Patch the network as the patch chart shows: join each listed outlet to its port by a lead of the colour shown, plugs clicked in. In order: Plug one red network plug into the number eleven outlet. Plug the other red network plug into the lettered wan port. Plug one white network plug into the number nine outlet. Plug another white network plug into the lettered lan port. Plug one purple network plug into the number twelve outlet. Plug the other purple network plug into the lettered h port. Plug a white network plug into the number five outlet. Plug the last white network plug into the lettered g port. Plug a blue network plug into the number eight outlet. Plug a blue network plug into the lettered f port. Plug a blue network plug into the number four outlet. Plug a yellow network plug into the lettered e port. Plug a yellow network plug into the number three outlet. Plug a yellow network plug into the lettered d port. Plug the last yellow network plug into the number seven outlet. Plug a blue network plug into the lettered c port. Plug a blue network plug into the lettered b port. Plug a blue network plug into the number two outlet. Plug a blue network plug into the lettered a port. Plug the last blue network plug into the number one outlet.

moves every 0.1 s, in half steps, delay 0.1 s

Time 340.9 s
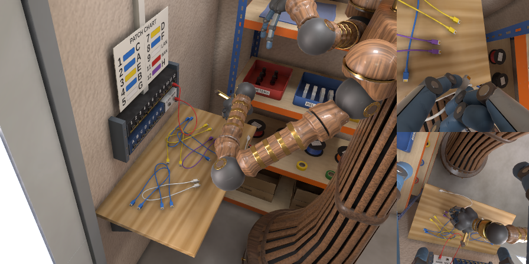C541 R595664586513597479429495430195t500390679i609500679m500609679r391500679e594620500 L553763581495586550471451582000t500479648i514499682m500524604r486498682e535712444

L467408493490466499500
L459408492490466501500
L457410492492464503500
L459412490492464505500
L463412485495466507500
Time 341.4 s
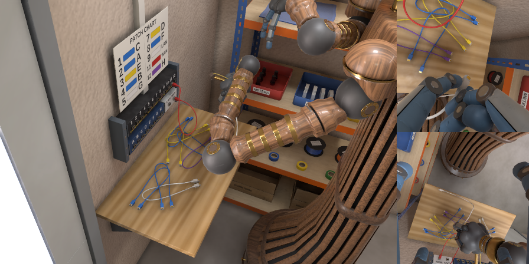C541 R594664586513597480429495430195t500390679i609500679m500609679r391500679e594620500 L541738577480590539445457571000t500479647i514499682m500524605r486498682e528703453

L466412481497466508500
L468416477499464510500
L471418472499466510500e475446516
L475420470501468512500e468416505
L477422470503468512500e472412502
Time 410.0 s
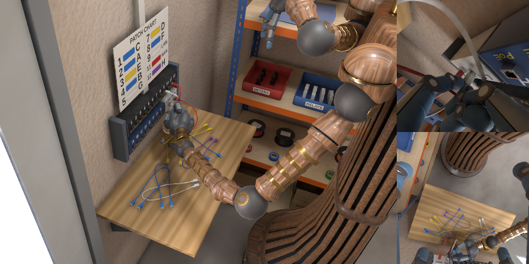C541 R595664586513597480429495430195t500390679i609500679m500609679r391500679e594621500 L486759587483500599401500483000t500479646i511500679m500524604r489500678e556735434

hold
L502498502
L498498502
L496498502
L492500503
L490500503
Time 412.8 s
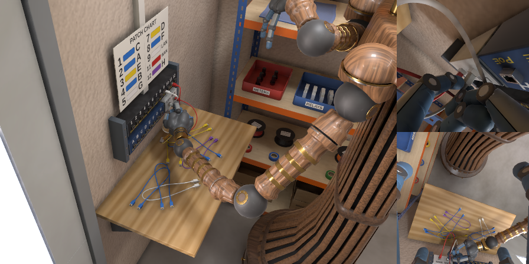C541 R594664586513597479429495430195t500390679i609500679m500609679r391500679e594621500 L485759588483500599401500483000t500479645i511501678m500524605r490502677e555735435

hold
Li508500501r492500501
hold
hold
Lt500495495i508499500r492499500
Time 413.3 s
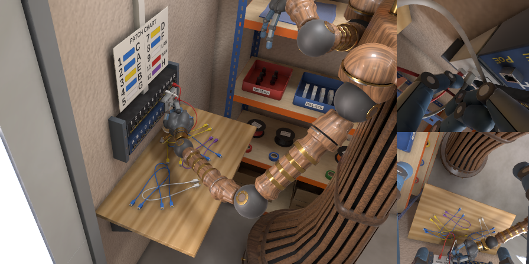C541 R595664586513597480429495430195t500390679i609500679m500609679r391500679e594621500 L485759588483500599401500483000t500479646i515501678m500525604r486502677e555735435

Li504499500r495499500
Lt500495496i501499500r497498501
Lt500495496
Lr500499501
Lt500495492
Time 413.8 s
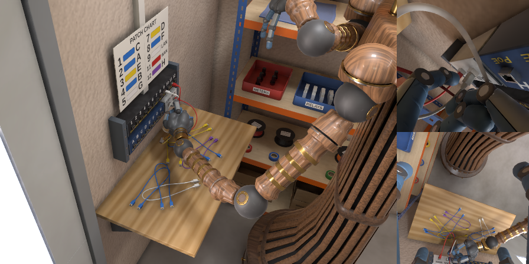C541 R595664586513597479429495430195t500390679i609500679m500609679r391500679e594621500 L485759587483500599401500483000t500479648i521501678m500524605r480500678e555735435

Li499500501
Lt500495492
hold
L502498500
L504498496
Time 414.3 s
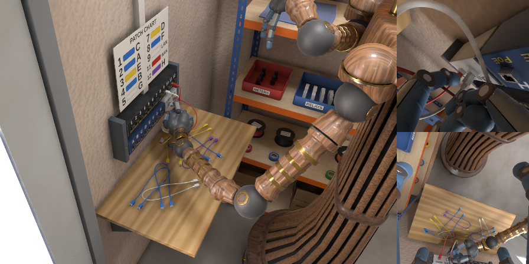C541 R595664586513597480429495430195t500390679i609500679m500609679r391500679e594621500 L485759587483500599401500483000t500479646i520500679m500524604r480500678e555735435

L507498489t500495495
L510498477
L511498465t500495496
L511498447t500495495
L512498435t500495492
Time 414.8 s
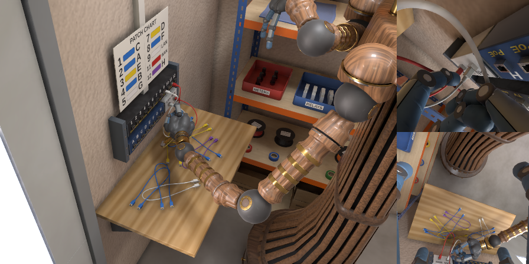C541 R595664586513597479429495430195t500390679i609500679m500609679r391500679e594621500 L486759582483500598402500483000t500479648i520500679m500524605r480500678e558735430

L515496422
L523494418
L535492419
L547488424t500495494
L562486432t500495495
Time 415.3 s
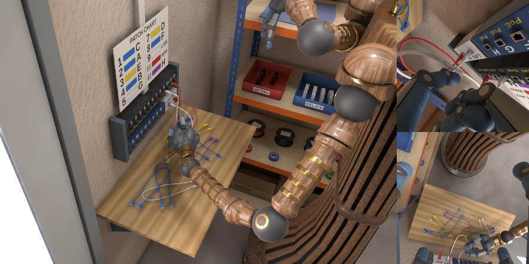C541 R594664586513597479429495430195t500390679i609500679m500609679r391500679e594621500 L493758559482501598402500482000t500479646i520500679m500525604r480500678e567732412

L575486439
L584488446t500495496
L588492452
L593496458
L593498462t500495492
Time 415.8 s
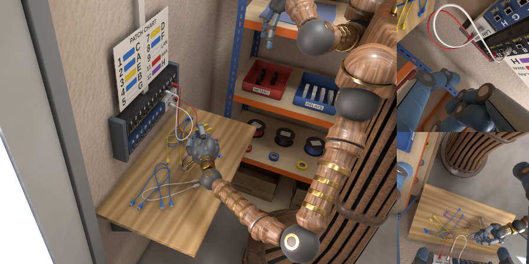C541 R595664586513597479429495430195t500390679i609500679m500609679r391500679e594621500 L514755542482501598402500482000t500479648i520500679m500524605r480500678e586729394

L584498469
L570498476t500495492
L553500483
L535500489t500495494
L520500494
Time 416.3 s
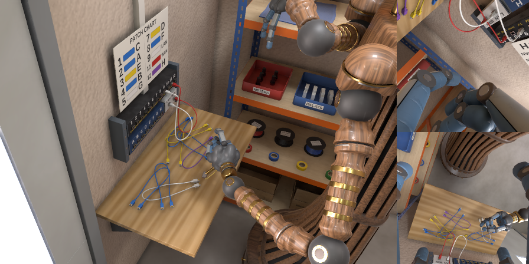C541 R595664586513597479429495430195t500390679i609500679m500609679r391500679e594621501 L533755535482500598402500482000t500479646i520500679m500524604r480500678e603727385

Lt500495495
Lt500495496
hold
hold
L504498502t500495492
L506498503500502502500
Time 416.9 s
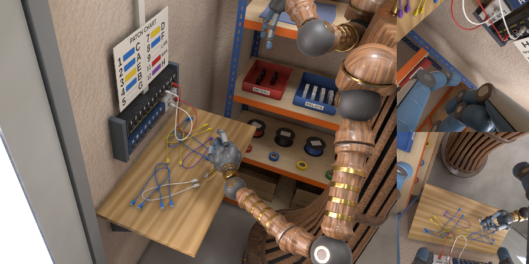C541 R594664586513597480429495430195t500390679i609500679m500609679r391500679e594621501 L534755534483500599401500483000t500479648i520500679m500524605r480500678e605726384

L509500507498504502500t500495492
L511500509498506502500
L513500511498508504500
L515502513497510506500t500495495
L520504516497510506500
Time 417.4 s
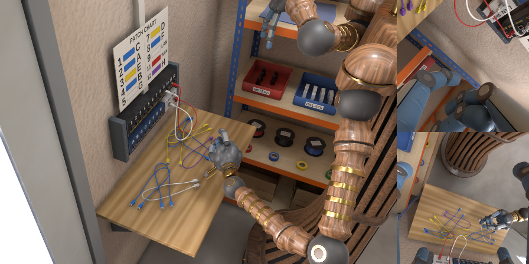C541 R595664586513597480429495430195t500390679i609500679m500609679r391500679e594621501 L536756536487501599401499487000t500479646i520500679m500524604r480500678e602725384

L524504518497512506500t500495496
L526504520495516508500e468494505
L528506520495518510500
L530508521495518510500t500495492
L534510521493520511500e457488508
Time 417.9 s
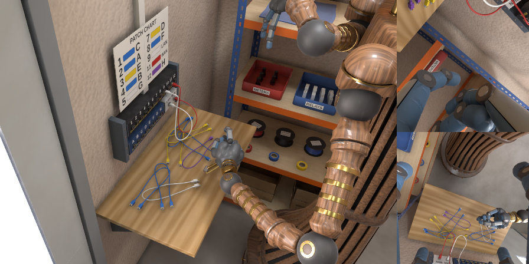C541 R595664586513597480429495430195t500390679i609500679m500609679r391500679e594621501 L542758541500504600400490501000t500479648i520500679m500524605r480500678e594724385

L536512521491522511500t500495492e455488510
L538512521491524513500e453490514
L540514521493524513500e449488517
L542516520491526513500t500495495e446488521
L542518520491528515500e444488525
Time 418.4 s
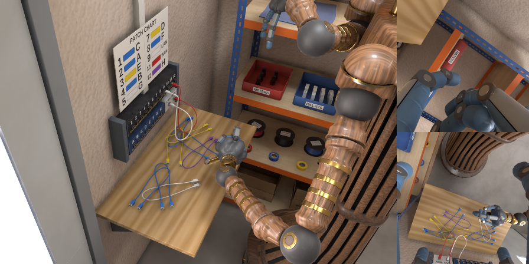C541 R595664586513597480429495430195t500390679i609500679m500609679r391500679e594621500 L553762546520512597405480523000t500479646i520500679m500525604r480500678e581721389

L544520518491530517500t500495496e442486527
L543524514489530517500e442484529
L541526512487530517500e441484533
L539526513487532517500t500495492e441484537
L537526511488532519500e439484542
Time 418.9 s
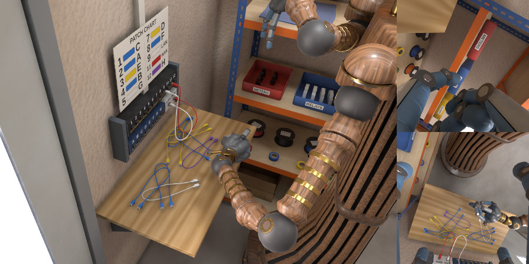C541 R595664586513597480429495430195t500390679i609500679m500609679r391500679e594621500 L565769550544526586419470550000t500479648i520500679m500524605r480500678e566717396

L537528509488532519500t500495492e440484545
L533530507488534519500e440484549
L529530505488534521500e442482553
L525530506488532521500t500495495e445482555
L521530506488532523500e447482559
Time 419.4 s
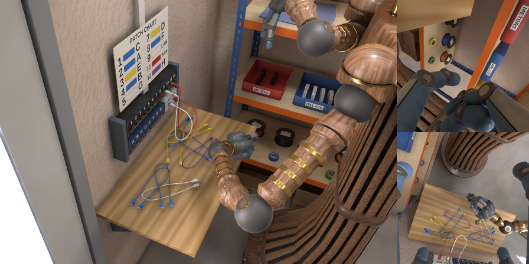C541 R594664586513597480429495430195t500390679i609500679m500609679r391500679e594621500 L574778551562544565445464576000t500479646i520500679m500525604r480500678e550713409

L516530505488532523500t500495496e449482563
L512528505488532523500e452480565
L507526507488532525500e454482568
L503526510488530525500t500495492e458482570
L499524512488528525500e460480572
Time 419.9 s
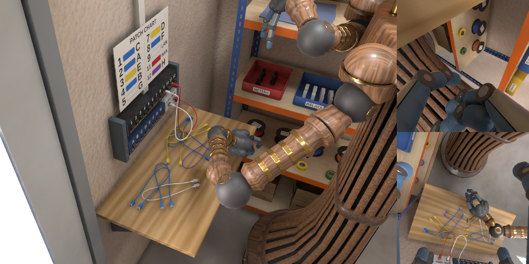C541 R595664586513597480429495430195t500390679i609500679m500609679r391500679e594621500 L578787552566564539480465591000t500479648i520500679m500524605r480500678e536708426

L495520514488528527500t500495492e464482573
L493518517490528527500e468482573
L492514521492526527500e472482573
L488512523492524527500t500495495e476482572
L486510527492522525500e480484572
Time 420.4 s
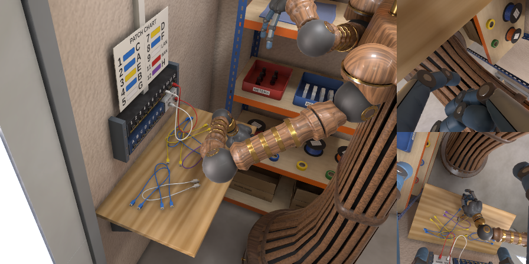C541 R595664586513597480429495430195t500390679i609500679m500609679r391500679e594621500 L575793555557580518510472596000t500479646i520500679m500524604r480500678e527703446

L487506529494522525500t500495496e484484572
L487502531496522526500e488484569
L487500533496520526500e490484567
L487498535496516524500t500495492e494488565
L489496537498516522500e496488563
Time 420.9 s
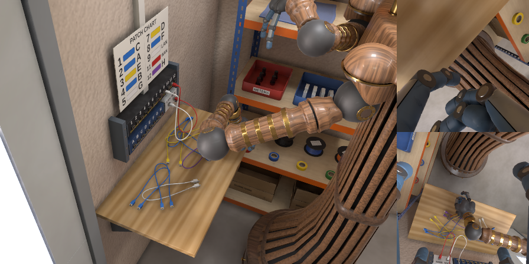C541 R595664586513597480429495430195t500390679i609500679m500609679r391500679e594621500 L570796563536593501538484591000t500479648i520500679m500524605r480500678e523698466

L491494537498516522500t500495492e497486558
L491492537500514520500e501488556
L491490537500512520500e500486550
L495490537500512518500t500495495e502490548
L497490534501510516500e504492544
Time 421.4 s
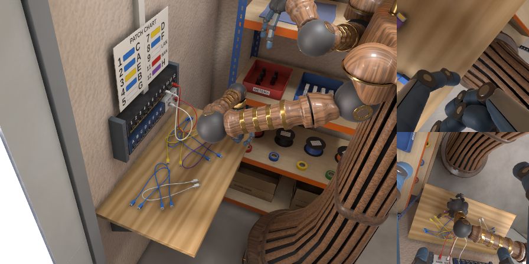C541 R595664586513597480429495430195t500390679i609500679m500609679r391500679e595621500 L566795572519598496551494586000t500479646i520500679m500524604r480500678e522695482

L497488530501508516500t500495496e503490538
L498488528501508514500e505494534
L500490526501508512500e505496530
L500492522501506510500t500495492e504496526
L500492518501504508500e504496520
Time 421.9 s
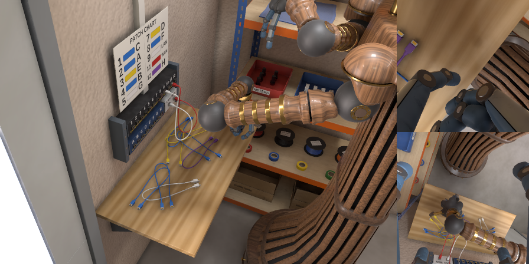C541 R595664586513597480429495430195t500390679i609500679m500609679r391500679e595622500 L564792581503600496560501580000t500479648i520500679m500524605r480500678e523693492

L501492514501504506500t500495492
L503494512501502506500
L503496508
Lt500495495
hold
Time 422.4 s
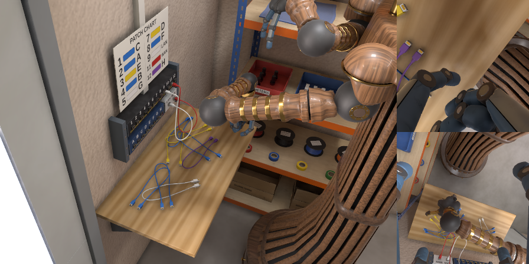C541 R595664586513597479429495430195t500390679i609500679m500609679r391500679e595621500 L563790585498600496562505579000t500479646i520500679m500525604r480500678e524691497

Lt500495496
L502500500
hold
L496500502t500495492
L487502507
L471506513502502500500t500495492
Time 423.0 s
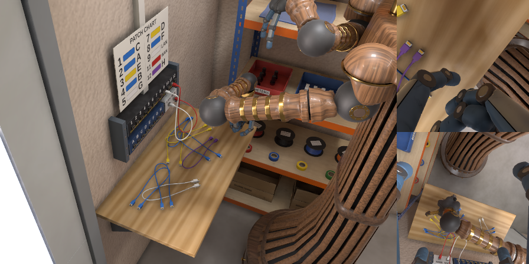C541 R595664586513597479429495430195t500390679i609500679m500609679r391500679e595621500 L563791585498600496562505579000t500479648i520500679m500524605r480500678e524691497

L458508520
L442512525
L432514530t500495495
L427514533
L425514533t500495496e508506517
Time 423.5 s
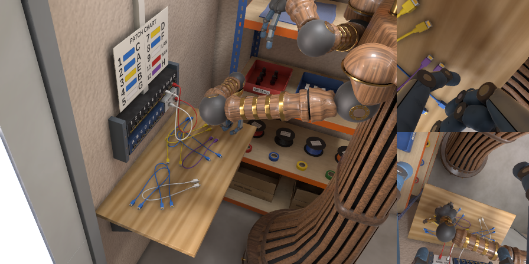C541 R595664586513597480429495430195t500390679i609500679m500609679r391500679e595621500 L549794591498600497562504578000t500479646i520500679m500525604r480500678e524691498

L432514528e510510517
L442512525
L456508520t500495492
L471506513
L482502506t500495492
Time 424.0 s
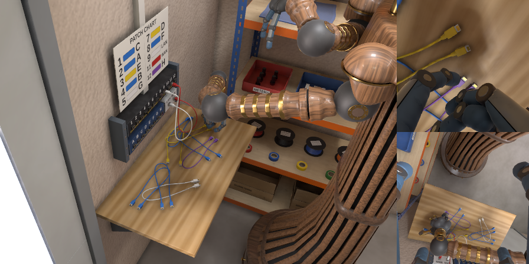C541 R595664586513597480429495430195t500390679i609500679m500609679r391500679e595621500 L531798598498600497562504578000t500479648i520500679m500524605r480500678e526691503

hold
hold
Lt500495495
L502500500500500502500
L508506499502500500500t500495496
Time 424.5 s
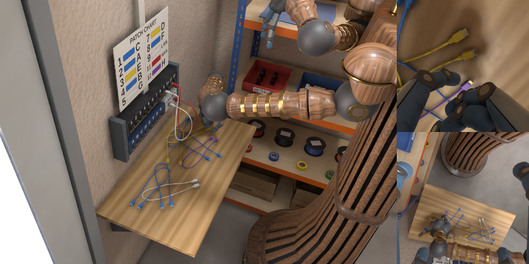C541 R595664586513597479429495430195t500390679i609500679m500609679r391500679e595621500 L529798599498600497562504578000t500479646i520500679m500525604r480500678e526691504

L520514496
L528524494504498498500
L532532493506498497500t500495492
L523532490506498497500
L507524491t500495492
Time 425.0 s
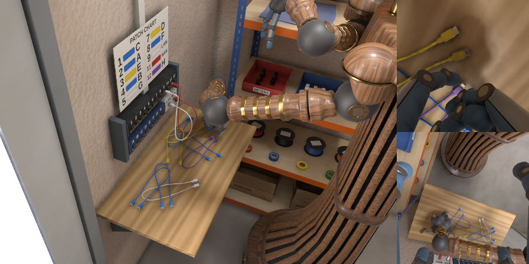C541 R595664586513597479429495430195t500390679i609500679m500609679r391500679e595621500 L534803598499600500562501579000t500479648i520500679m500524605r480500678e527695501

L495514486
L488508479
L482504474t500495495r498498502
L479502472r496496504
L482498474t500495495r496497503
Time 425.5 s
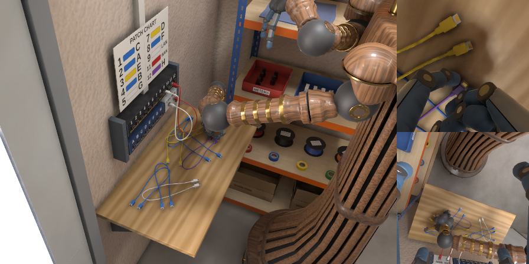C541 R595665586513597479429495430195t500390679i609500679m500609679r391500679e595621500 L532808593500600501561499579000t500479646i520500679m500525604r481501678e527697496

L486496477t500495496
L491498485t500495495r499499500
L498498496t500495492r501501499
Lt500495492r503503497
Lt500495492r502502498
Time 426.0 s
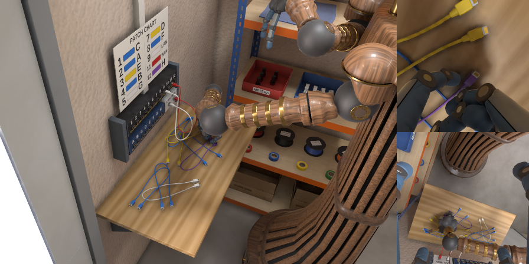C541 R595664586513597479429495430195t500390679i609500679m500609679r391500679e595621500 L528807589500600502561499579000t500479648i520500679m500524605r479498680e525697492

Lt500495493r501501499
hold
Lt500495495
hold
L504494502500498500500t500495495
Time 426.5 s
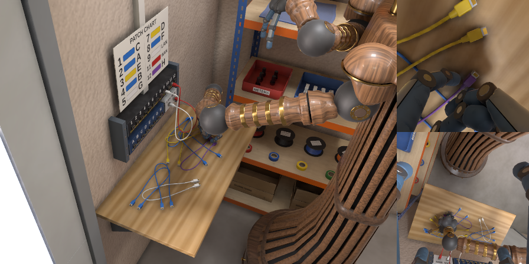C541 R595664586513597479429495430195t500390679i609500679m500609679r391500679e595621500 L528807589500600501561499579000t500479646i520500679m500525604r481500678e525696492

L506490503500496500500t500495496
L509490507498492500500
L511492509498492498500
L509496507500492498500t500495492
L507498505500492500500
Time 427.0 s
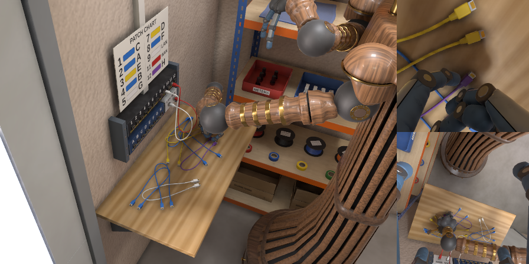C541 R595664586513597479429495430195t500390679i609500679m500609679r391500679e595621500 L529806590500600501557499582000t500479649i520500679m500524605r481500678e525696493

L506502503500494500500t500495492
L504506502t500495493
hold
L502502500
Lt500495495
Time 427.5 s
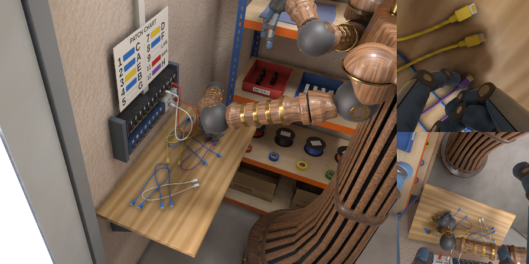C541 R595664586513597479429495430195t500390679i609500679m500609679r391500679e595621500 L530806591501600501554499584000t500479646i520500679m500524604r481500678e526697494

hold
Lt500495496
Lt500495495
Lt500495492
L502502500t500495492
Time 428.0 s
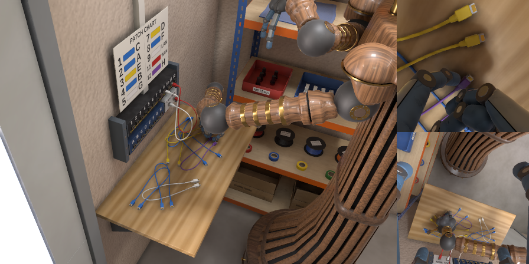C541 R595664586513597479429495430195t500390679i609500679m500609679r391500679e595621500 L530807591501600501554499584000t500479648i520500679m500524605r481500678e526697494

L502504500t500495492
hold
L504500502500500502500
L504500502t500495495
hold
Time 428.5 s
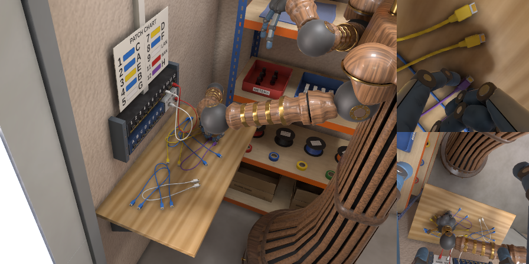C541 R595664586513597479429495430195t500390679i609500679m500609679r391500679e595621500 L530808591500600501554499584000t500479646i520500679m500525604r481500678e526697494

Lt500495496
hold
Li498500500r502500501
Lt500495491i492500499r508500499
Lt500495492r508500499
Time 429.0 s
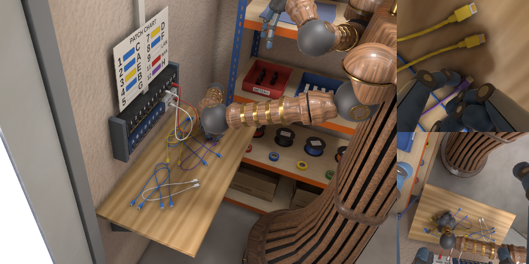C541 R595664586513597479429495430195t500390679i609500679m500609679r391500679e595621500 L530808591500600501554499584000t500479648i519501679m500524605r481500679e526697494

Lt500495492i492499499r508500499
Li492499499r508500499
L502500500r508499499
Lt500495495
Li489499496r510500497
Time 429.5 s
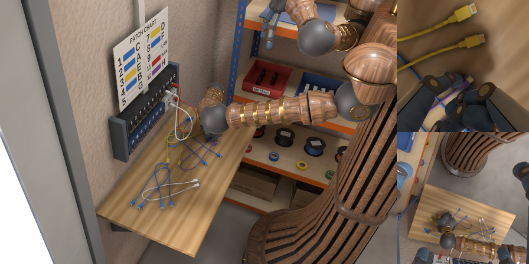C541 R595664586513597479429495430195t500390679i609500679m500609679r391500679e595621500 L530807591500600501554499584000t500479646i514500681m500525604r486500681e526697494

Lt500495496i486499494r513500494
Lt500495496i483500491r516500491
hold
hold
L502498500t500495492i496500497r505500496
L502492500r506501496
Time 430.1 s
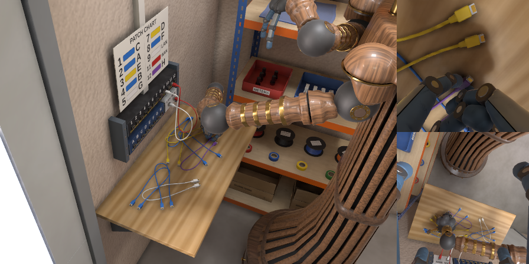C541 R595664586513597479429495430195t500390679i609500679m500609679r391500679e594621500 L530807591500600501554499584000t500479649i514500682m500524605r486500681e526697494

L504482498t500495492r507501495
L505474493i492501495r512501493
L511470487t500495494i488501493r515501491
L518470476t500495495i484501491r515500492e492496475
L529474465
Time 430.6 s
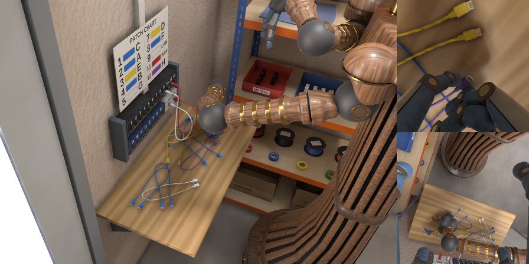C541 R595664586513597479429495430195t500390679i609500679m500609679r391500679e595621500 L531802589500600501554499584000t500479647i516500681m500525604r488501679e524695492

L536480455
L539484446
L537486441t500495492r503499499
L525492438r505498498
L513496441t500495492r508498497
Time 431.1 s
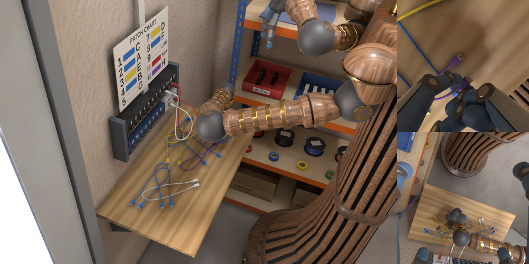C541 R595664586513597479429495430195t500390679i609500679m500609679r391500679e595621500 L540797576500600501554499584000t500479647i515501681m500524605r487501680e521693479

L503504447r513498494
L498508456t500495494r516500492
L495514470t500495495
L497516484
L499516492
